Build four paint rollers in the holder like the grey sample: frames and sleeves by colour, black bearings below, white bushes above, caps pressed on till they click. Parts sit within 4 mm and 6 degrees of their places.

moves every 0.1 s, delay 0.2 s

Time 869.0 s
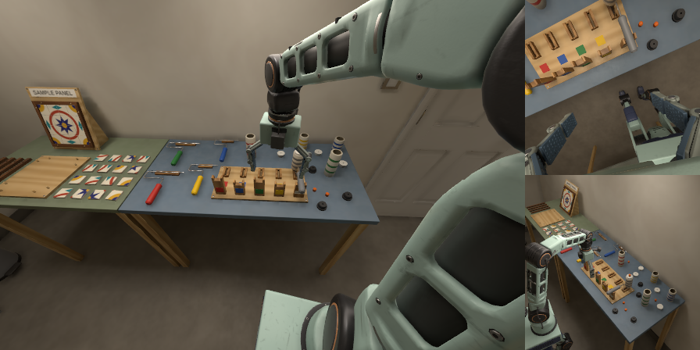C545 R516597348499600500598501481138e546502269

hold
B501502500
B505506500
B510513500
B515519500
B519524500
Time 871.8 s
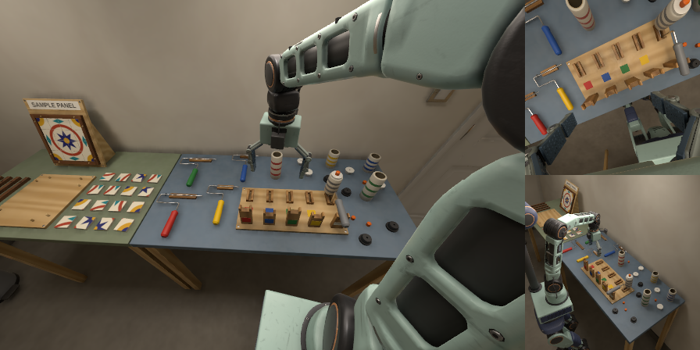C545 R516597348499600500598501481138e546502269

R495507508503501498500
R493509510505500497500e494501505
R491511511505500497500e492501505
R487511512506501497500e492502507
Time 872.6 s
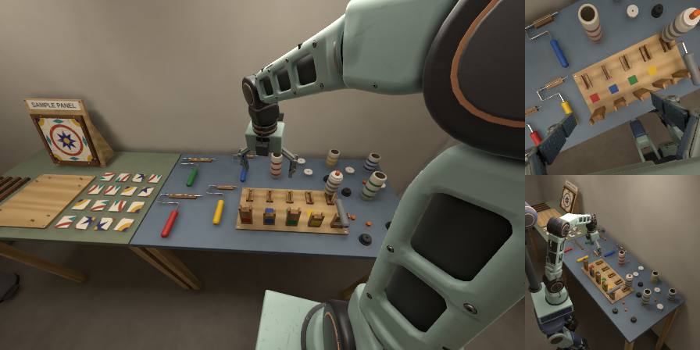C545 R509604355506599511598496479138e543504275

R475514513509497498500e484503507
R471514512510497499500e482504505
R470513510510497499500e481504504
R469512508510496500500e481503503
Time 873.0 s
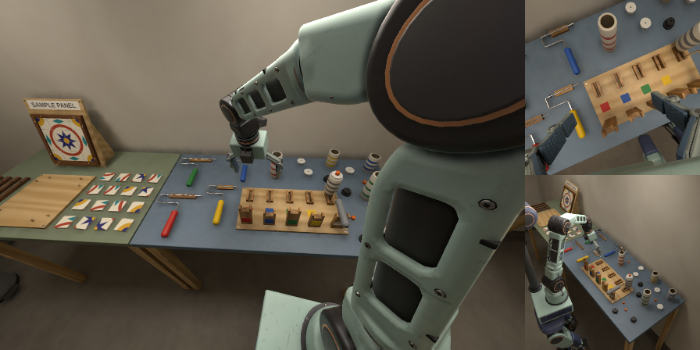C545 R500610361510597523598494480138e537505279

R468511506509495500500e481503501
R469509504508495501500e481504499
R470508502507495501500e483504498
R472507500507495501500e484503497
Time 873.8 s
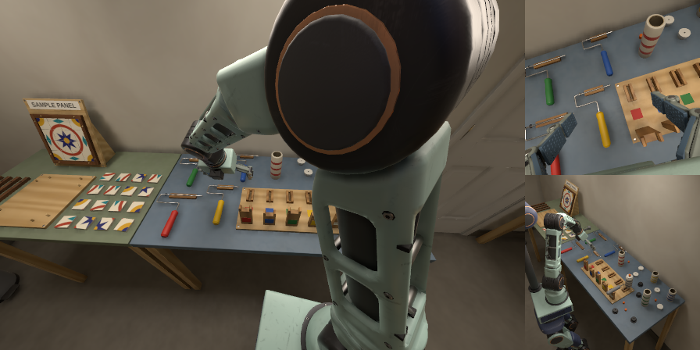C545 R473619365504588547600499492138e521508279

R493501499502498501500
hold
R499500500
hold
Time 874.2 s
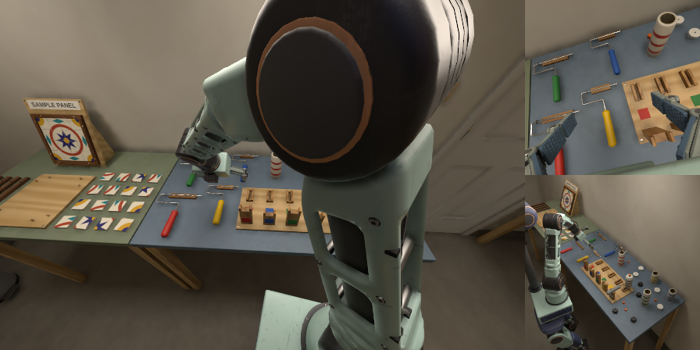C545 R469620364502587550600500495138e518509278

hold
R496507493
R491515485500500500466
R486524478
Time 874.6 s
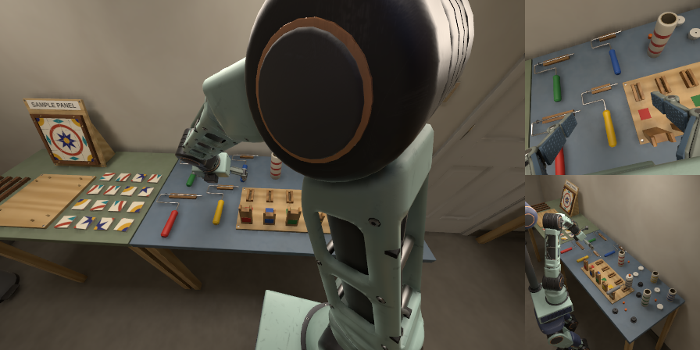C545 R468620364502587550600501495138e518509278

R485531474499500499460
R483534471499500500460
R483534471500500500460
R484532474500500500464
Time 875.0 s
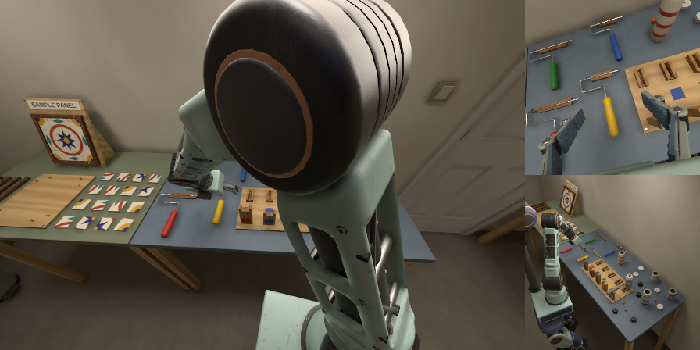C545 R463632354502587549600500495105e512511278

R487530479
R492523486
R497514493
R499507497
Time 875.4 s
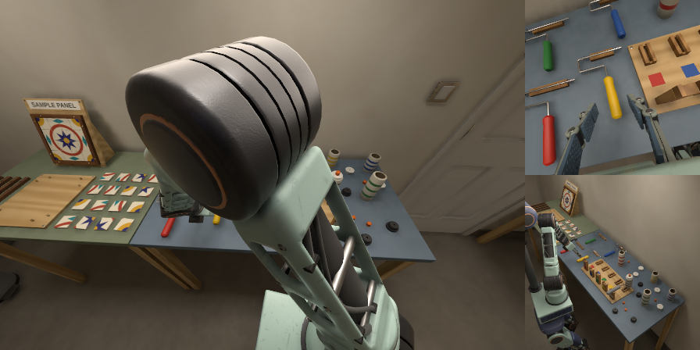C545 R457645344503587549600500495062e502516277

hold
hold
hold
R501508500500500500494
R501517500500500500488
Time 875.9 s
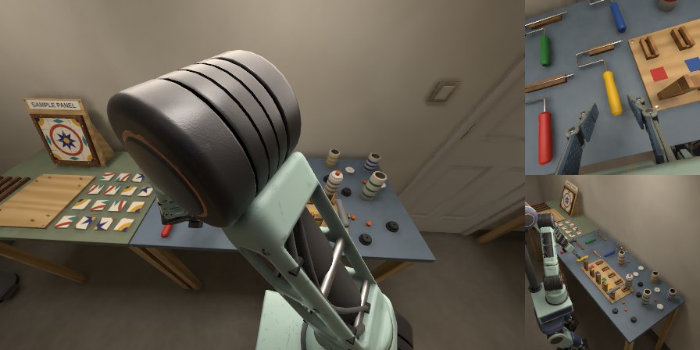C545 R456648342502587549600500495062e498518276

R500524500
R500524500500500500496
R501522500
R500517500
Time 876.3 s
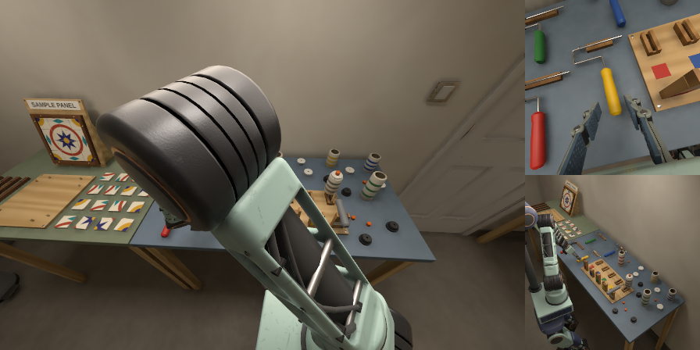C545 R456654343502587549600500495050e494521277

R500509500
hold
hold
R501500500500500500493
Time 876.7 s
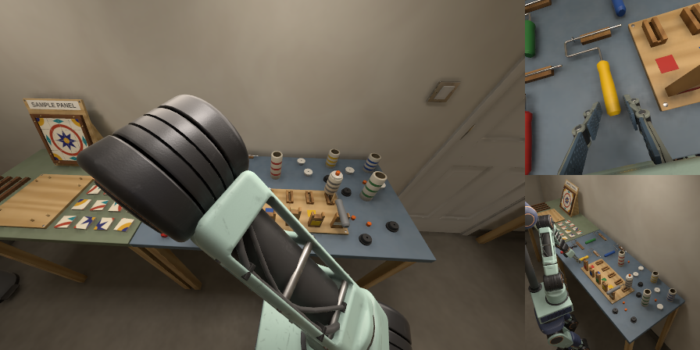C545 R456662343502587549600500495047e488525277

hold
hold
hold
R500500500500500500476
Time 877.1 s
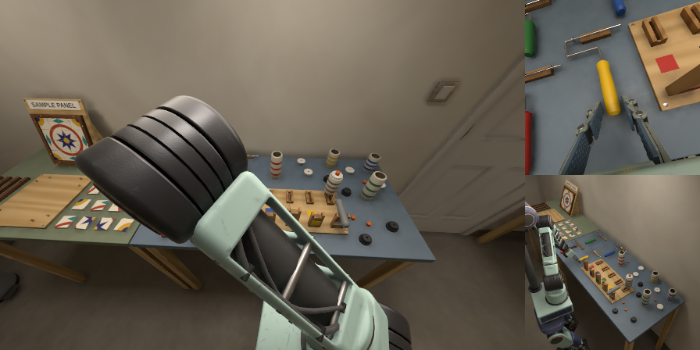C545 R456662342502587549600500495040e488525277

hold
hold
hold
hold
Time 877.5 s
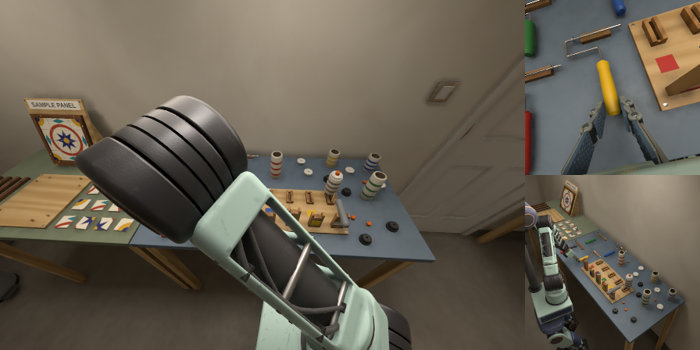C545 R456662342502587549600500495028e488525277

hold
hold
hold
R501487501
R503472502500500499500
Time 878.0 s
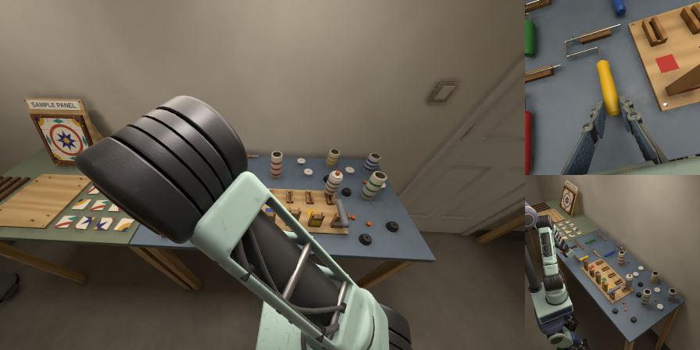C545 R456662342502587549600500495027e488525277

R507462503500500497500
R511458506500500495500
R517458508500500492500
R524461510499500490500
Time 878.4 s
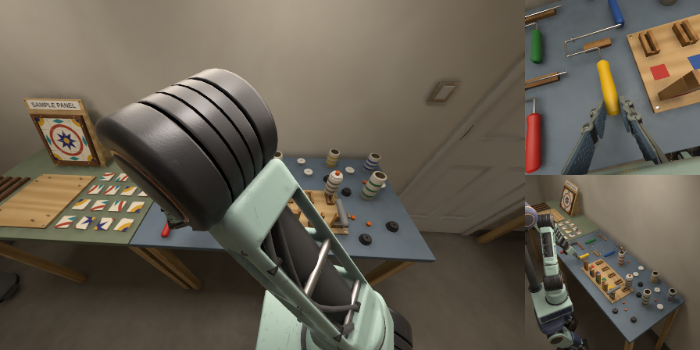C545 R458652343504587549600498495027e496519277

R530465512499500487500
R534468513500500485500
R538473512500500483500
R540478510500500482500
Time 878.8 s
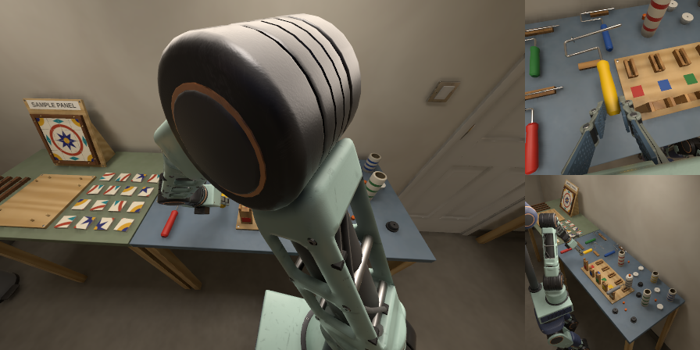C545 R468635347516586548599484496027e507513277

R543482509500500480500
R543485507500500480500
R542489504499500480500
R541491501499501481500
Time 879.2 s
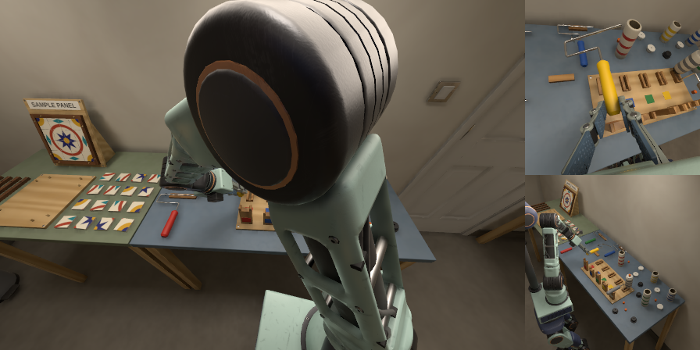C545 R485625352538579548591459497027e510511277

R540493499500501481500
R540495497500500481500
R539497494499500481500
R539498491499500481500
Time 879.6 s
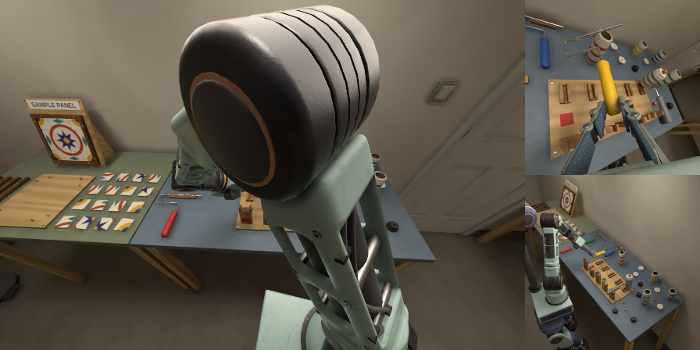C545 R503620353559565547575434497027e508513278

R540498488499500481500
R538499486500500482500
R539501484499500481500
R538503482499500481500
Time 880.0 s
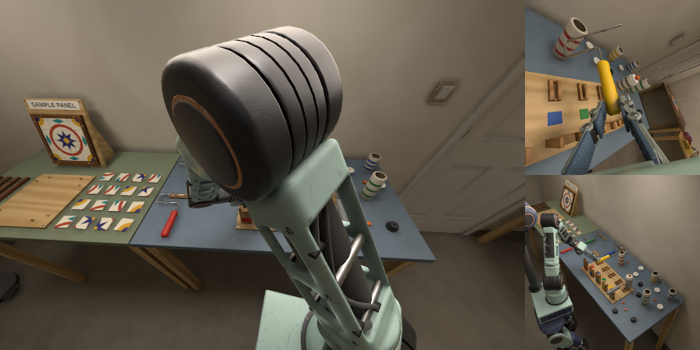C545 R519619351574549547556417498027e504515280

R537506479499501481500
R537510477499501481500
R534515477499501483500
R531519477499500485500
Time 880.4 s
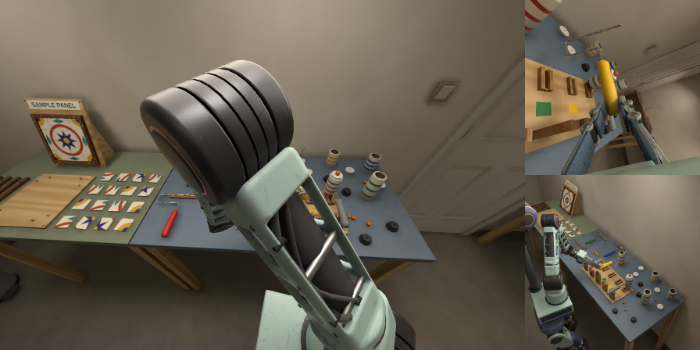C545 R538621342585524547527404499027e496522283

R523524481499500488500
R516527486500501492500e471544512
R509524492500501496500
R504517496
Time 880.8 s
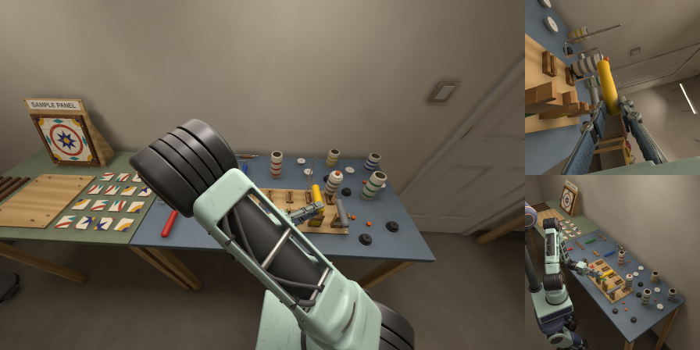C545 R551629333588503547504400500027e482539290

R501510498
hold
hold
hold
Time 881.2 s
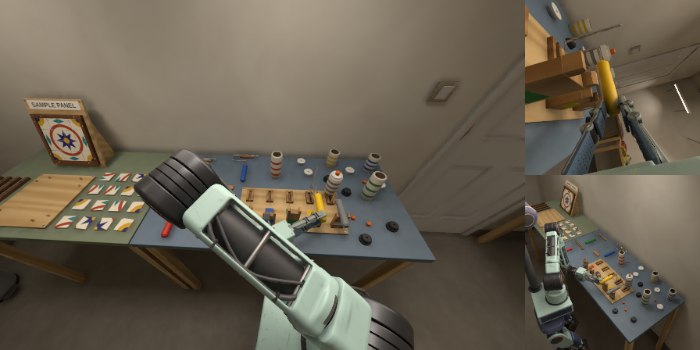C545 R554636331589500546500400500027e476550292

R500506501
R500513501501500499500
R500515500
R500514500
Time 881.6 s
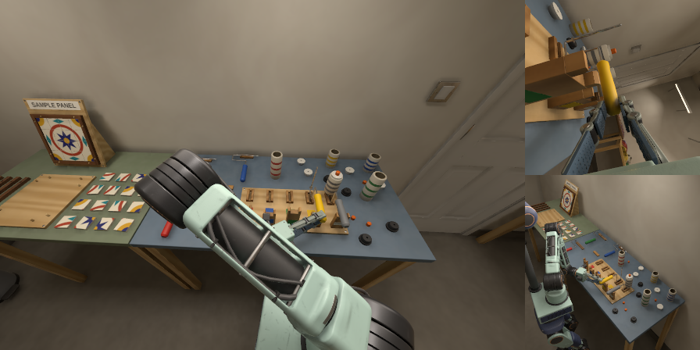C545 R554638331589500546500400500027e475551293

R500510500499500501500
R500507501
hold
R500501500
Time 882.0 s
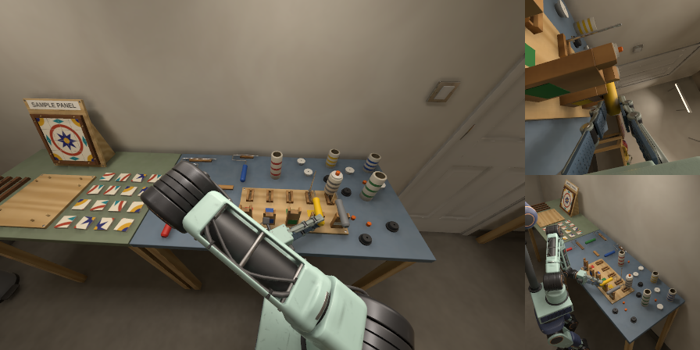C545 R554644331589499546500400500027e473558295

hold
hold
R499500500499500500521
hold
hold
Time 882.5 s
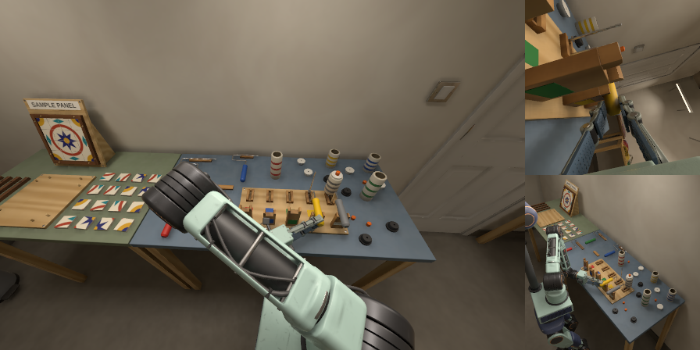C545 R554645331589500546500400500027e473559295

hold
hold
hold
hold
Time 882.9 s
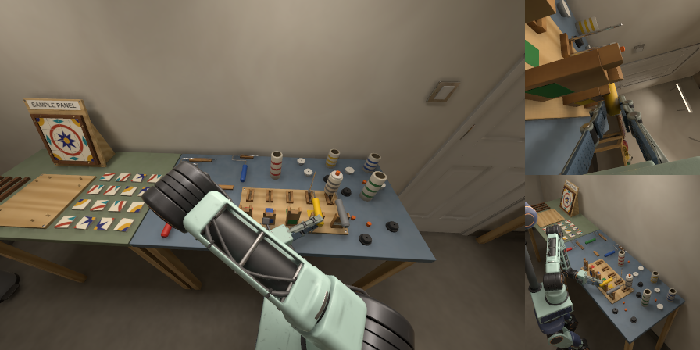C545 R554645331589500546500400500030e473559295

hold
R494500497
R483500491
R471500487500500501500
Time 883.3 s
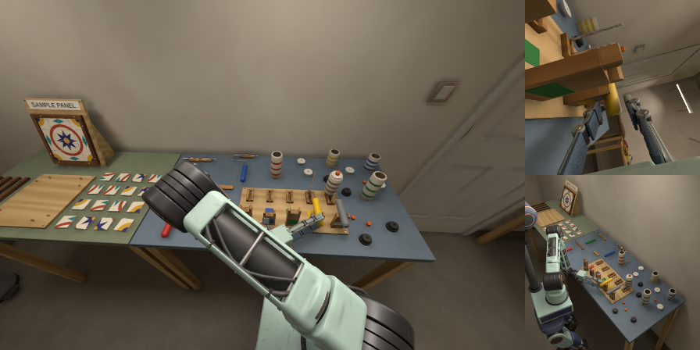C545 R554645331589500546500400500048e473559295

R461500486500500503500
R454500488501500507500
R450500492501499511500
R448500496502499513500
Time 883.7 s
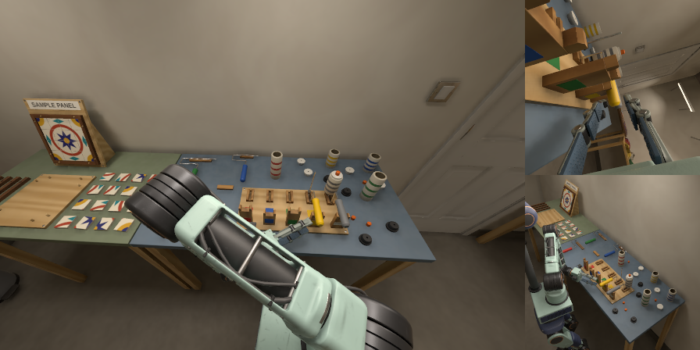C545 R540645325589503546504400500048e471556290

R446500498502500514500
R445501501502500515500
R446500503501499515500
R447500506502499515503
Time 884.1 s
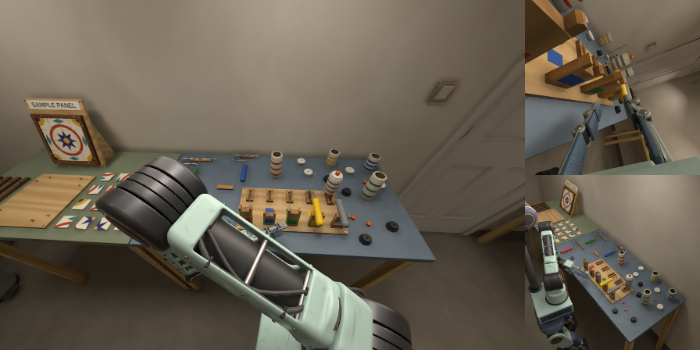C545 R516645323586520547524403498048e474546283

R447500508502499515500
R448501511501499515503
R449501514502499516500
R449500517502499516500
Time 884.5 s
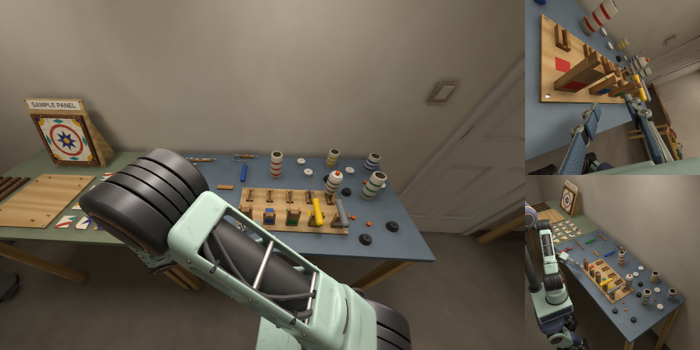C545 R493645326579538548545411497053e476540279

R449500519502499517500
R452501522502499517504e504499508
R453501526502499517500
R454501530502498517500
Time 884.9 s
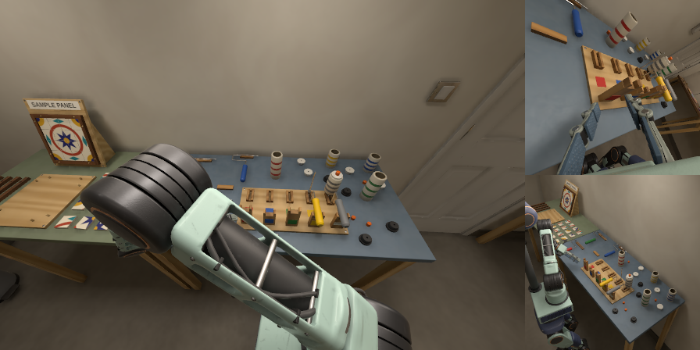C545 R470645333567555550566425495055e477539280

R455501532502498517500
R457501533502499517505
R459501536502499517500
R462501538502498516500
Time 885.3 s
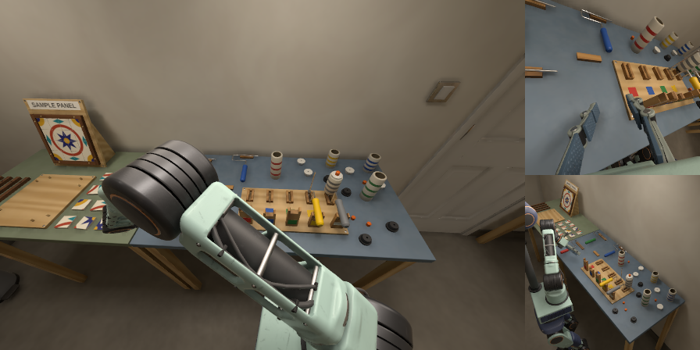C545 R450645345551569552582444494059e478540284

R463501541502498516500
R465502543502498516500
R468502544502499516500
R469502546502499516500
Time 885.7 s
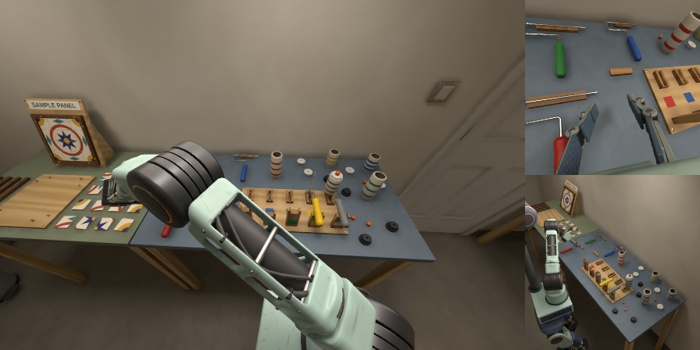C545 R433645361533578554593465494062e478545290

R471503547502498515500
R474504546502498514500
R477506543502499513500
R483506535502499511500
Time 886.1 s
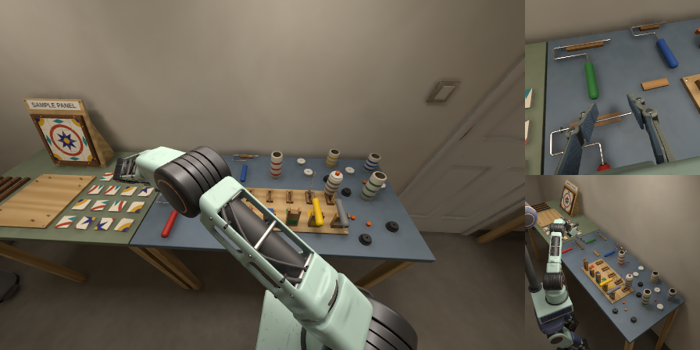C545 R421646378517582555599484495062e478553299

R489507524501499507500
R495505513501499504500
hold
R500501501
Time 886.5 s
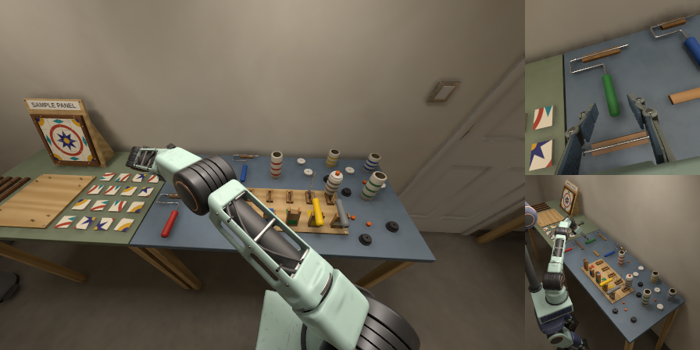C545 R412648393503583556600499495062e479563306

hold
hold
hold
R500509499500500500494
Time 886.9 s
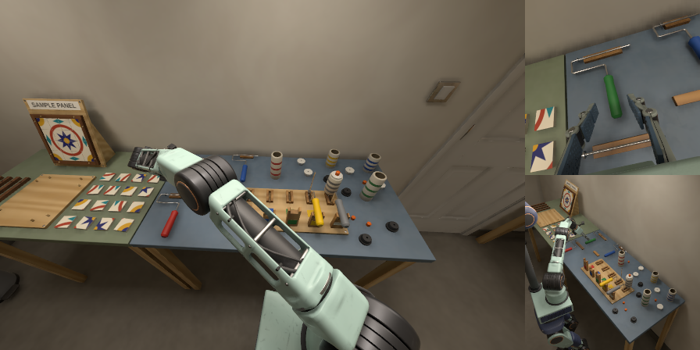C545 R412648394502582557600500496062e479564306

R500518499500500500488
R500525499
R500524500500500500494
R499522500
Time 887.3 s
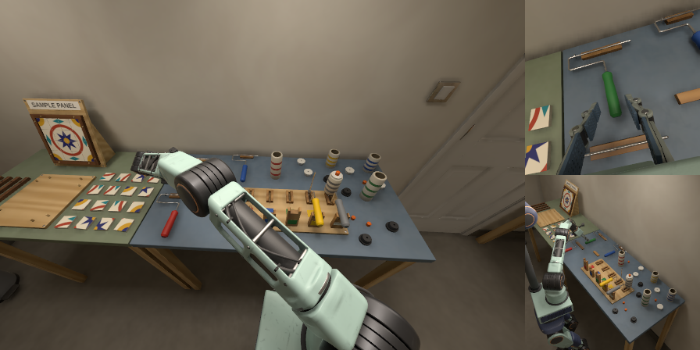C545 R412654394502582557600500496050e478565306

R499517500
R500509500
hold
R500500500
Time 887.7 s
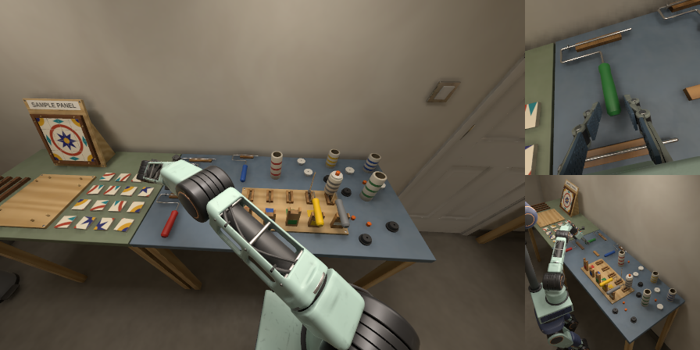C545 R412662394502582557600500496047e477571307

R500500500500500501493
hold
hold
hold
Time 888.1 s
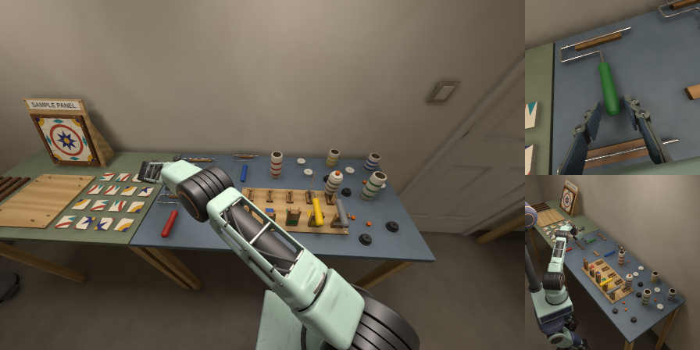C545 R412662394502582557600501496043e477571307

R500500499500500500476
hold
R500500500
hold
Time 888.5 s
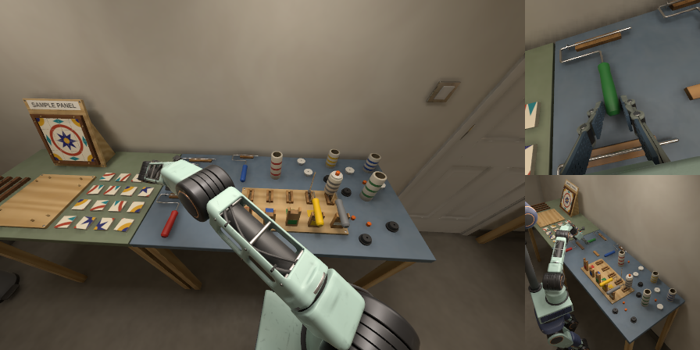C545 R412662394502582557600501496029e477571307

hold
hold
hold
hold
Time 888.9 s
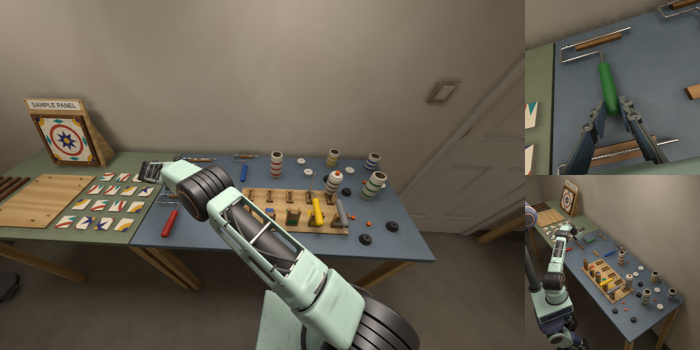C545 R412662394502582557600501496027e477571307

R508492498499500497500
R517483495499500494500
R529477491500500490500e508472497
R540476487500500486500
R546478485499500484500
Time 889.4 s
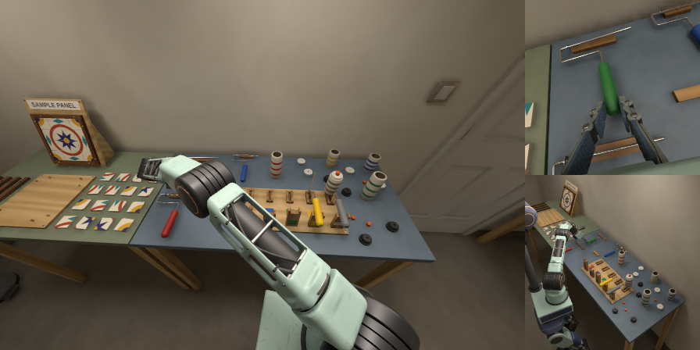C545 R417658392506582556600495496027e478567306

R548479484499501483500
R549481482499501482500
R550481480499500481500
R548482480499500482500
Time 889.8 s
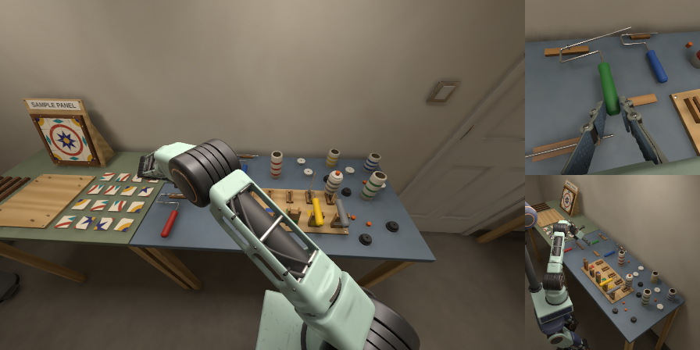C545 R437649386525579556596472497027e482552303

R549483480500501481500
R549483478499501481500
R548483477499501481500
R547484476499501482500
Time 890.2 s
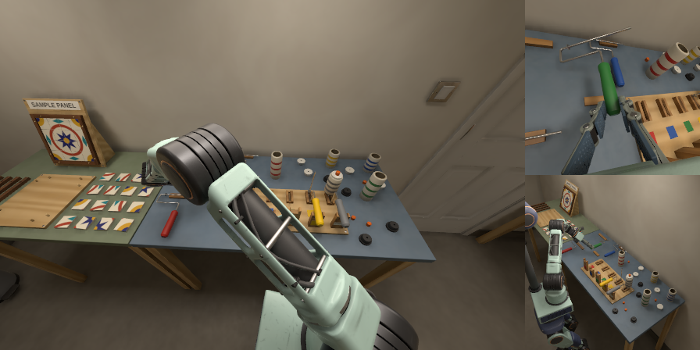C545 R458641377545570556585447497027e485542297

R548485475500501481500
R548484474500501481500e503489490
R545485474499501482500
R545486473499501482500
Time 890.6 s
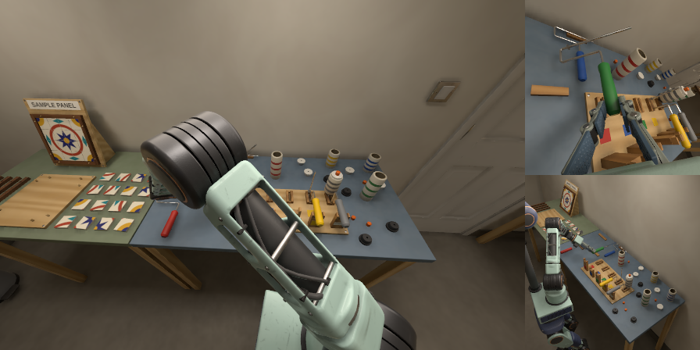C545 R477635369560558555571429498027e486535291

R545486471499501481500
R545487469499501481500
R545488470500501481500
R543491469500501481500
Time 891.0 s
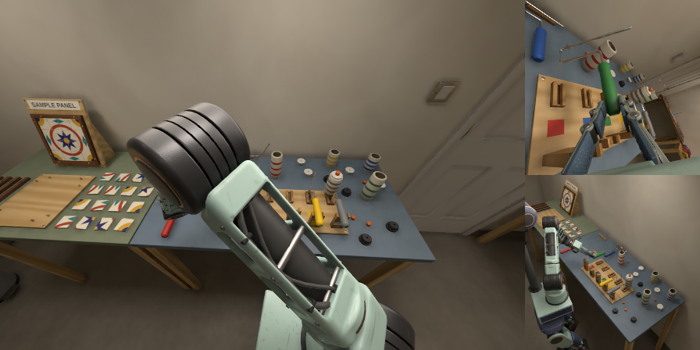C545 R499628355575538555546411499027e488530286

R543493468499501481500
R541496467499500482500
R539501468499501483500
R531507474500501486500
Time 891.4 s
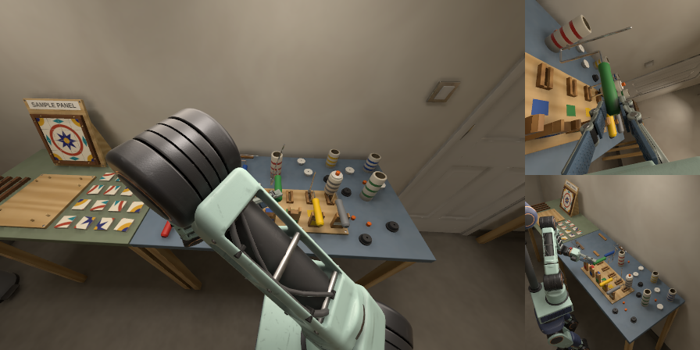C545 R516625344582519555524403499027e486530283

R521512482500501491500
R512514489500501495500
R506514494
R502509498500500499500
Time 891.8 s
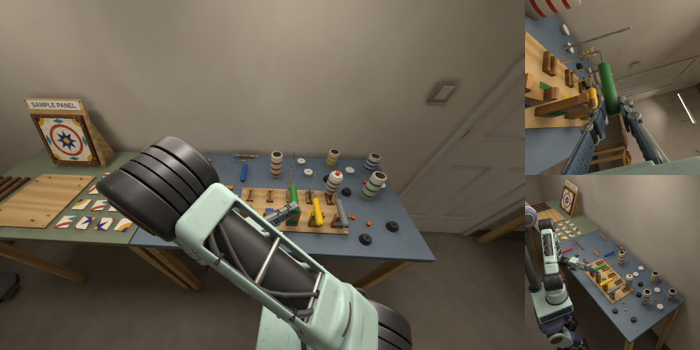C545 R530628332584502554502400500027e479538283

hold
hold
R501506500
R501513500501501500500
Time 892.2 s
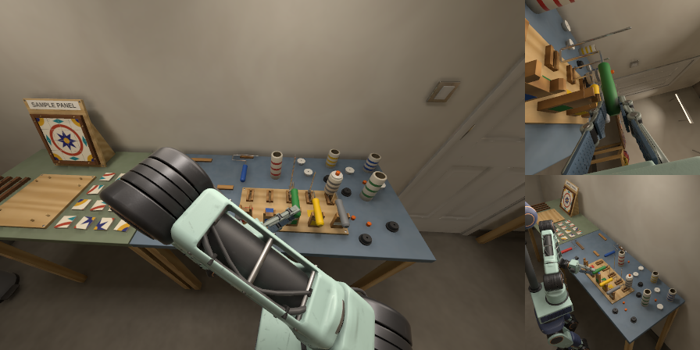C545 R531631331584500554501400500027e476543284

R500515500
R499513500
R500510500
R500507501499499501500
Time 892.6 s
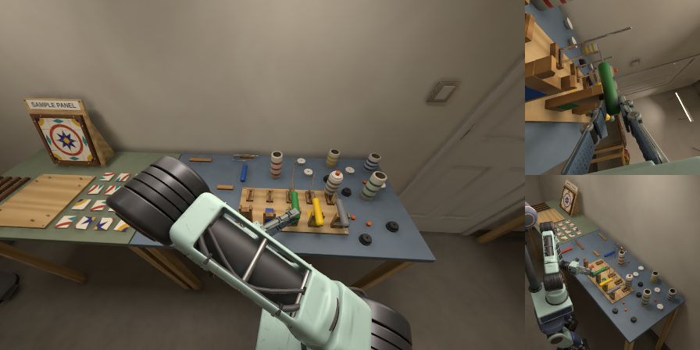C545 R531635331584500554501400499027e474548285

R500504501
hold
hold
hold
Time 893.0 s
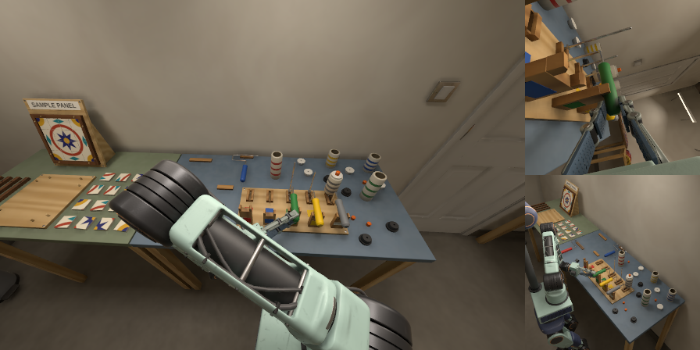C545 R531639332584501554501400500027e472550286

R500500500
hold
R500500500500500500521
hold
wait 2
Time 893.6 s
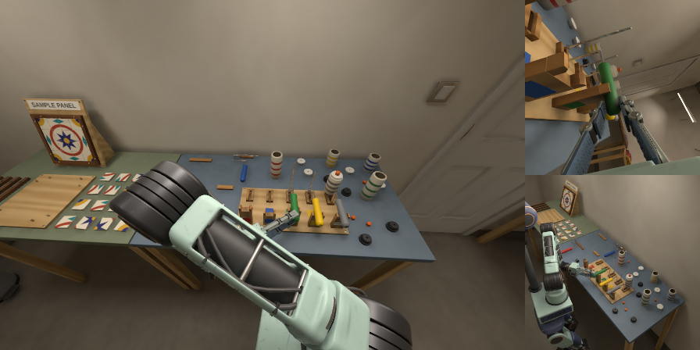C545 R531639332584501554501400500034e472550286

R499500499
R490500493
R480499487
R477496487
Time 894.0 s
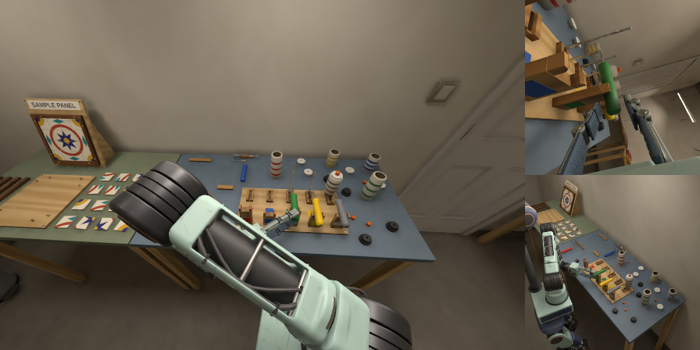C545 R531639331584501554501400500048e472550285

R480492489500500501500
R486484497500500503500
R492478506501500505500
R496477516501500508500
